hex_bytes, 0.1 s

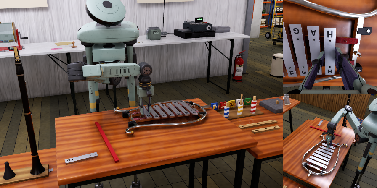R 9 662 1489, 0 100 0, -96 0 -29, 29. Base. Camera 719, -1 35 94, 100 2 0

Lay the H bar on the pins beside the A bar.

7FF801815800800800DA7800800800
